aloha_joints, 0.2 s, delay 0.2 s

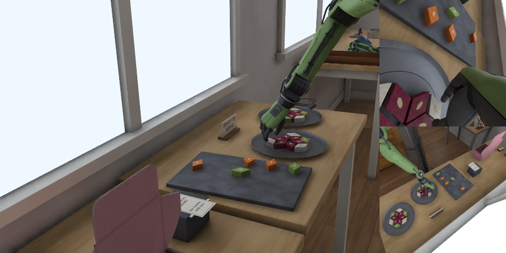R joints -56 69 89 -15 39, 195 -579 45, -14 -49 -86, 94 21 -27, 21, tips 15 22 124, 15 72 125, 6 43 74, -10 41 65. Torso joints 861. Base. Camera 880 728 622, -25 -90 -34, -96 29 -5
[-0.980, 1.198, 1.550, -0.261, 0.685, 0.22, 0.015, 0.022, 0.124, 0.015, 0.072, 0.125, 0.006, 0.043, 0.074, -0.010, 0.041, 0.065, 0.861, 0.000, 0.000, 0.000]

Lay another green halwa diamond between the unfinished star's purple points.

[-1.090, 1.366, 1.694, -0.497, 0.849, 0.27, 0.015, 0.018, 0.124, 0.015, 0.076, 0.125, 0.006, 0.043, 0.074, -0.010, 0.041, 0.066, 0.861, 0.000, 0.000, 0.000]
